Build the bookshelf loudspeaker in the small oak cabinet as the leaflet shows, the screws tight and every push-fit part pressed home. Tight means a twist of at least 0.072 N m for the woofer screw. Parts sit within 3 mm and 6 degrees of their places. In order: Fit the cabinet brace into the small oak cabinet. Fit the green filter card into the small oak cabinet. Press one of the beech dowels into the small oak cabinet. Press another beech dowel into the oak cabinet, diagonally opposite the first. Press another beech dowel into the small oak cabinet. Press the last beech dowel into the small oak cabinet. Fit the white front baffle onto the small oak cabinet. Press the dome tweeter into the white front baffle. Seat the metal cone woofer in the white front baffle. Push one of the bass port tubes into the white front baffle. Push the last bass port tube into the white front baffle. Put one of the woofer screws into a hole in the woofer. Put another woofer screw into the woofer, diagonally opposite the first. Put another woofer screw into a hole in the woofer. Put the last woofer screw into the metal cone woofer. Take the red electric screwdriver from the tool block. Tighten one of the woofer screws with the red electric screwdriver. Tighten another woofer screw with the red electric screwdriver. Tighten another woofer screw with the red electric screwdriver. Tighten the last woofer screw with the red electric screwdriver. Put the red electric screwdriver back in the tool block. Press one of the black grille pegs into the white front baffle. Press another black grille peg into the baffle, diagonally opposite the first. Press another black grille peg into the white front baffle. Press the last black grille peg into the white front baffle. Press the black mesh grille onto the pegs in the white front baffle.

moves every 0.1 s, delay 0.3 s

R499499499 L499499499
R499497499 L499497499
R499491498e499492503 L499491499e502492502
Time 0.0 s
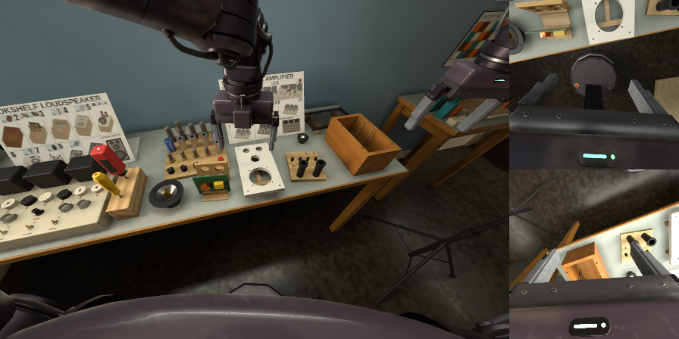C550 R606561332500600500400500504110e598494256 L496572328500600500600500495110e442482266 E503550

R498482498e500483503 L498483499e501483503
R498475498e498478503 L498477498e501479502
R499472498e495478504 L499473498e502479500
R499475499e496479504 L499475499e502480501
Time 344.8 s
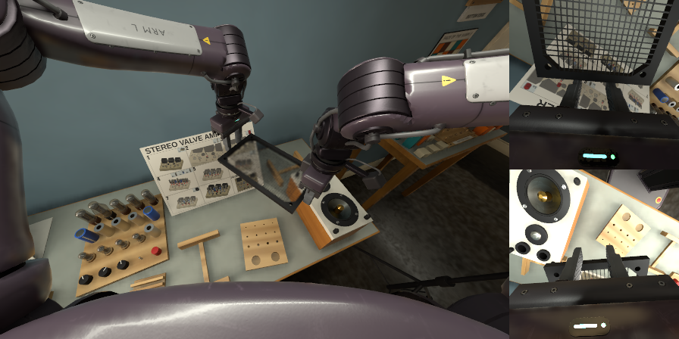C553 R538600305502600497436499423036e603510277 L483600351497600500436499423036e436508295 E500552

L510500492 B500500429
B500500429
B500500432
B500500437
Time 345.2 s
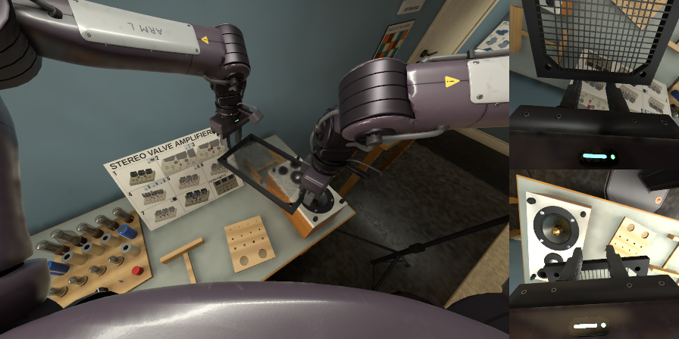C552 R538600305502600498436500423036e603510278 L483599351497600501436499423036e435508296 E500552

B500500446
B500500457
B500500470
B500500485
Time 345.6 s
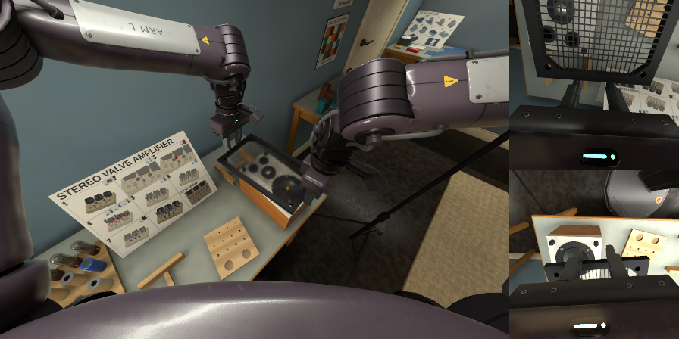C552 R538600305502600498436500423036e602510278 L483600351497600501436499423036e435508295 E500552

hold
hold
hold
hold
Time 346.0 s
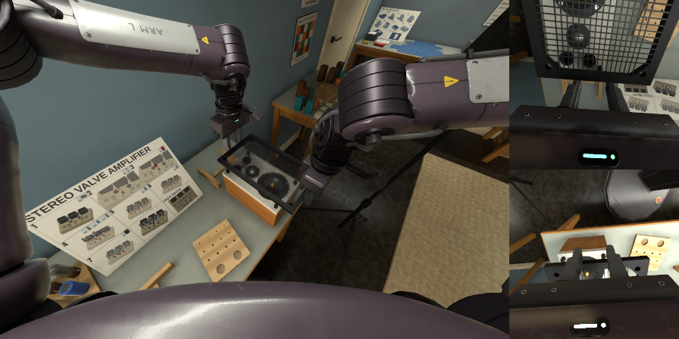C552 R538600305502600498436500423036e602510278 L483599351497600501436499423036e435508296 E500552

hold
R491501510 L509504496
R489507515 L507510502
R488515522 L504518509
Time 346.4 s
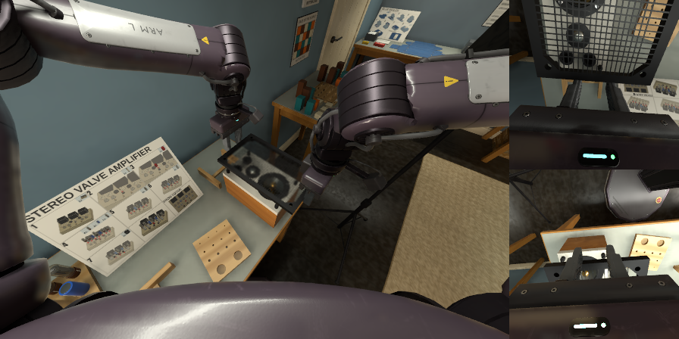C552 R538600305502600498436500423036e603510278 L483600351497600501436499423036e435508295 E500552

R487521528 L502523516e508523515
R486526531 L502528520e509531518
R486529531 L501532521e509536518
R488529525 L502533515e509533515
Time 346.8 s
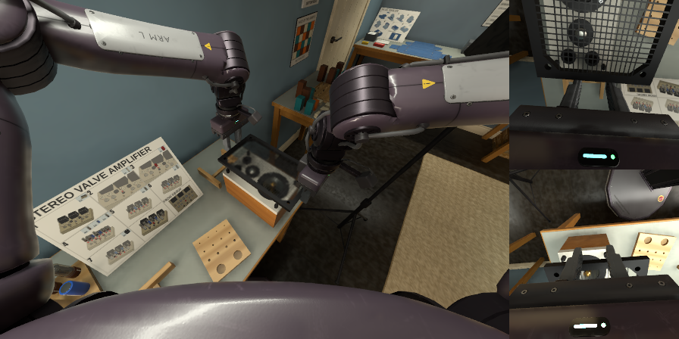C552 R537604309502600498436500423036e600512282 L482604355498600501436499423036e437511298 E500552

R491527517 L503530507
R493520509 L504523500
R494513504 L505516496
R494506502 L505508494
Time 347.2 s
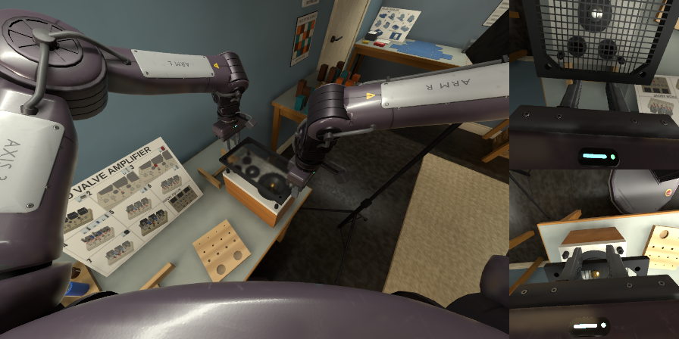C553 R535619320502600498436499423036e594519291 L480619366498600500436499423036e441526305 E500552

hold
hold
R495497503
R495498503 L506500495
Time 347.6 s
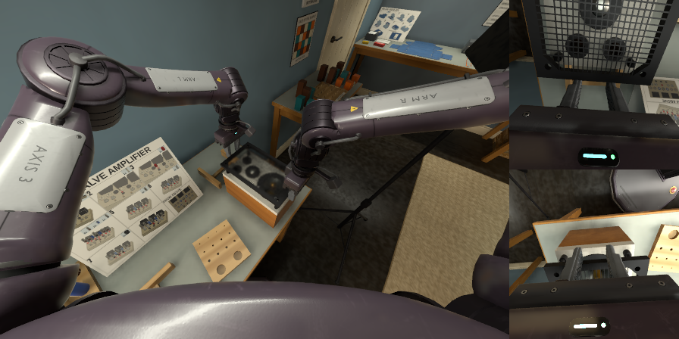C552 R534625321501600498436499423036e593521293 L479625367498600500436499423036e441529306 E500552

R495501504 L506503495
R495504504 L506506496499500498500
R495504504 L506508496
R495504504501500501500 L506508496
R495504503 L506507495e503512503
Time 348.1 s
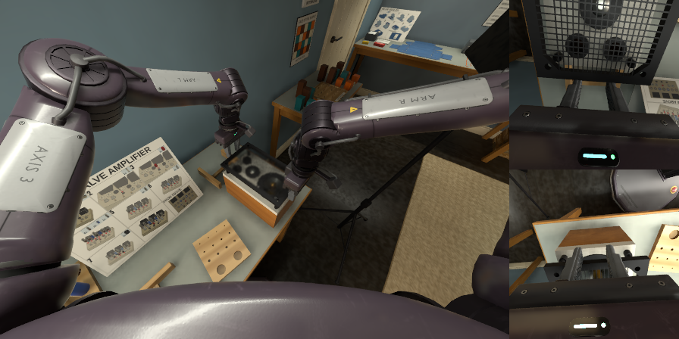C552 R534626322501600499436500423036e593522293 L479626367498600500436499423036e441529306 E500552

R494503502 L505505494e502512503
R494501502
L505500494
hold
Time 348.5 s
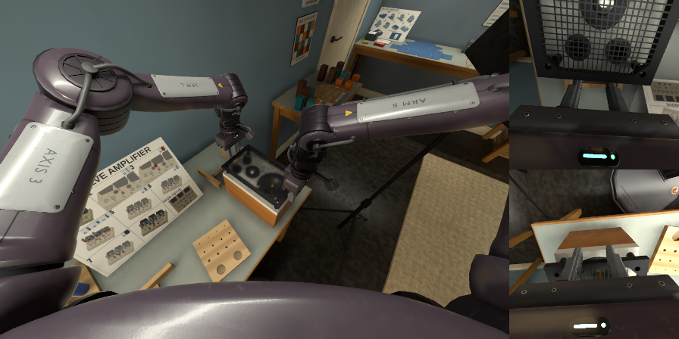C552 R535629322502600498436499423036e592523294 L480629368499600500436499423036e441532307 E500552

hold
R495499503e497498501 L505501494
R494501503 L505503494
R494501503 L505504494
R494501503 L505503495
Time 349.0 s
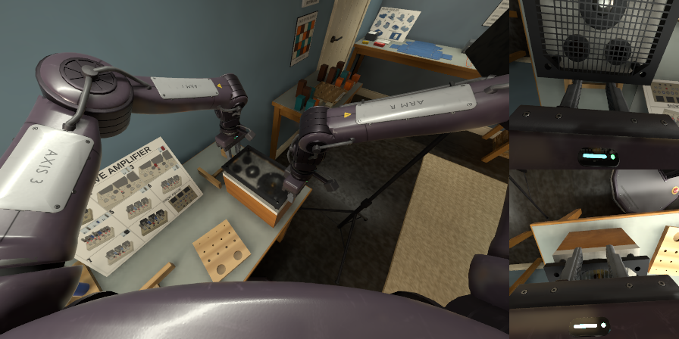C552 R535630322502600498436500423036e592523295 L480629367499600500436500423036e441533307 E500552

L506502495
hold
hold
hold
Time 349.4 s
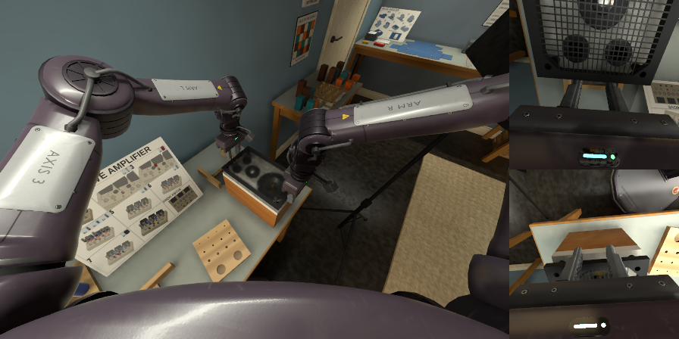C552 R535631322502600498436500423036e591523295 L480631367499600500436500423036e441534307 E500552

R494501502 L505503494
R494505502 L505507494
R495506503 L505508494
R495507503 L506509494
L506510495
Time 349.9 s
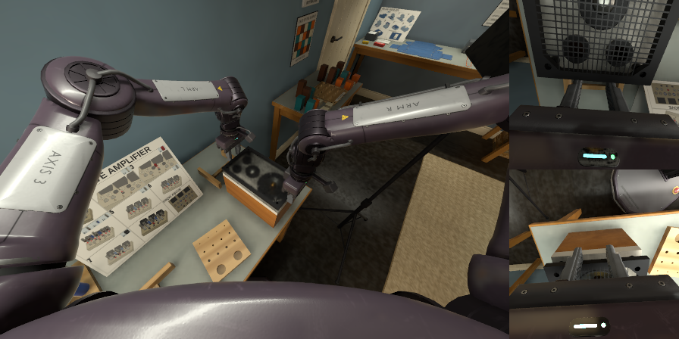C552 R535632322502600498436500423036e591524296 L480632367499600500436500423036e441534308 E500552

R495503504
hold
hold
R495499503 L506502494
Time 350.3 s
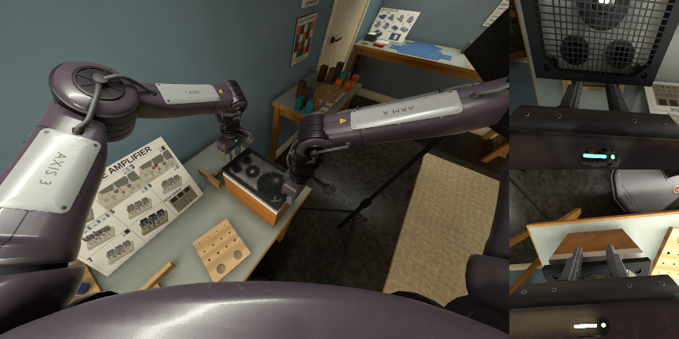C552 R535634322501600499436500423036e591525297 L480633368499600500436500423036e442536309 E500552

R495497503 L506500494
R495496503 L505499494
R495495503 L505498494
hold
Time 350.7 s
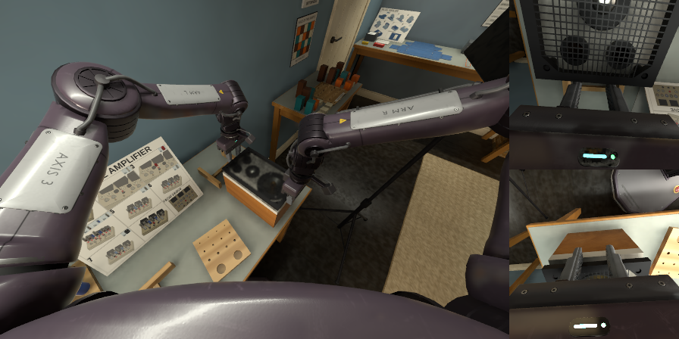C552 R535634322501600499436500423036e591525297 L480634368499600500436499423036e442536309 E500552

hold
R498496500 L502498497
R502496497 L499499500
R506497494 L495500503e503509502
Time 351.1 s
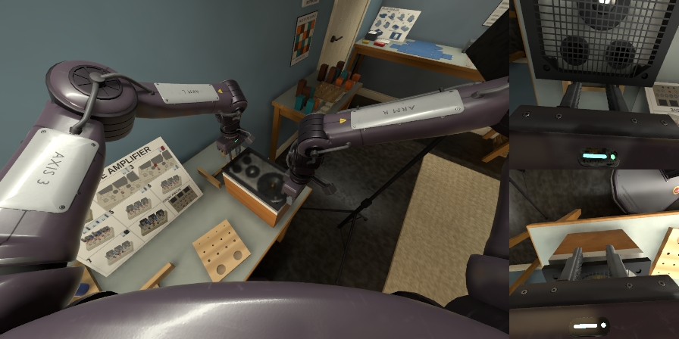C552 R535634321501600498436499423036e591525296 L480633367499600500436500423036e441535308 E500552

R508499492 L492499504e502510502
R504492496 L494492502e503503501
R502482498500499500512 L497482498500499500510
R503475500500494500500 L491475486500494500500
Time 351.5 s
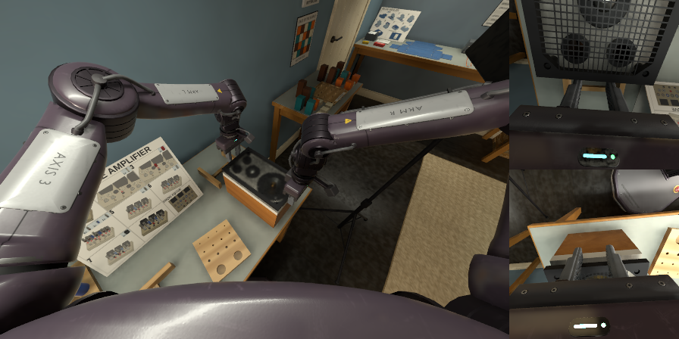C552 R536633321500600499436500423036e594525295 L479634368500600500436500423036e441537308 E500552

R507472501500488500526 L484473473500489500525
R509473501500485500500e506485487 L478473465500485500500
R510476502500483500536e505486487 L475475460500483500540
R511477504500482500500e505488488 L474477458500482500500e459483480
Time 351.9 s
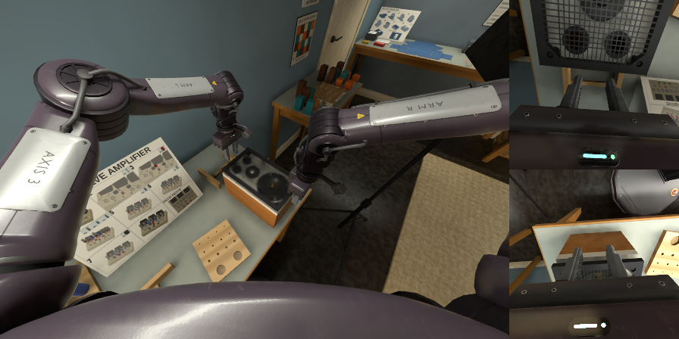C552 R538625320500600499441499419036e597520289 L475626365500600499441500419036e431531305 E500552

R512477504500482500522e505489489 L475478458499482500532e463481477
R512478504500482500500e504490489 L475477458499482500500e467480474
R512478503500482500514e503491489 L475477458499481501517e469482471
R512479503500483500500e503491490 L476478459499482501500e473483470
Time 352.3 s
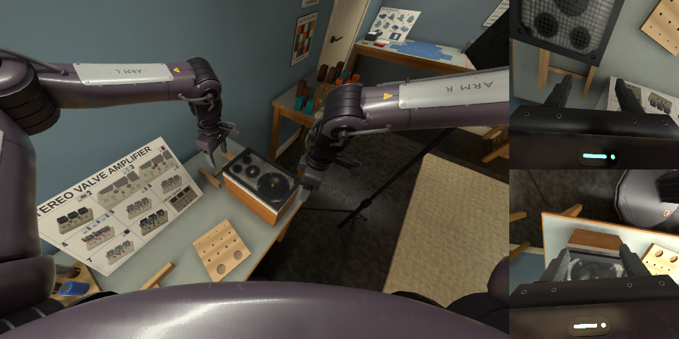C552 R543616322500600499461499408077e600515285 L467616351500600500460501408073e416525299 E500552

R511480503501485500505 L478480462499484500506e476485471
R508485502500489500500 L483485471499488500500e482492478
R505490501500492499500 L489491481499492500500e489498487
L494496491
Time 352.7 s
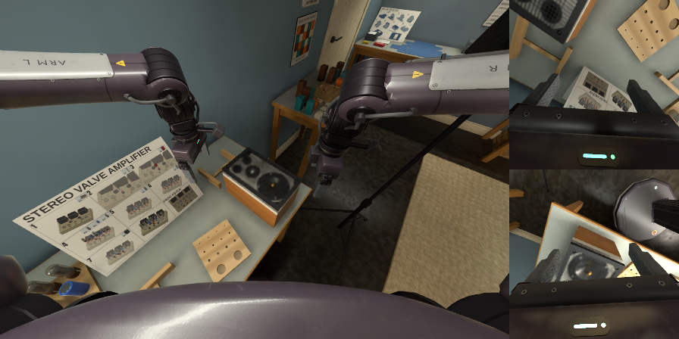C552 R548606324499600499487499401105e603511279 L456606334500600500487500401105e401517286 E500552

R501499500500499500500
L500499499500499500500
hold
hold
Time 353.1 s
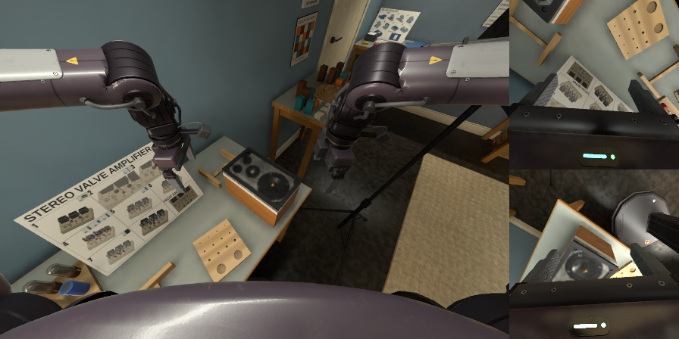C552 R551602325500600500500500400110e604509277 L451602325500600500499500400110e395515279 E500552

hold
hold
L501500499
hold
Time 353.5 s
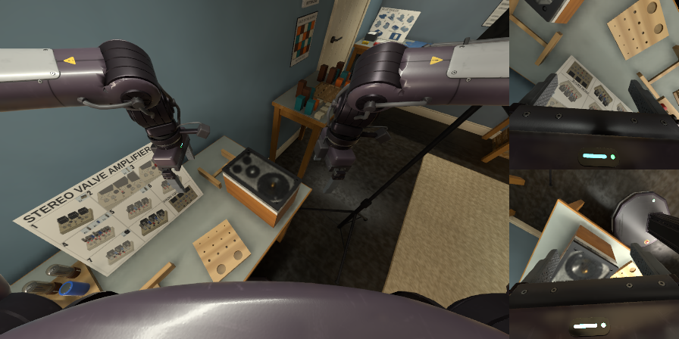C552 R551602325500600499500499400110e604509276 L450602325500600500500500400110e394515278 E500552

hold
R500499499
hold
hold
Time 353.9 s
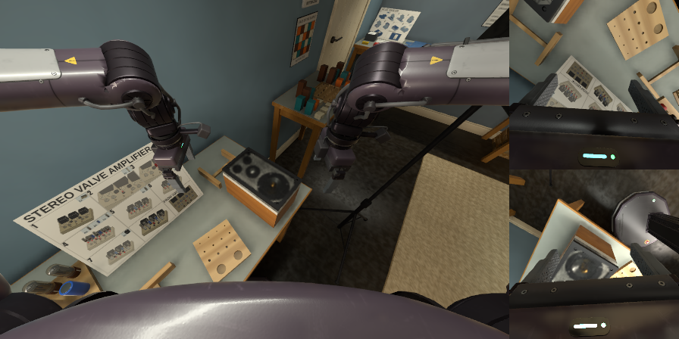C552 R551602325500600499500499400110e604509277 L451602325500600500500500400110e395515278 E500552

hold
hold
hold
hold
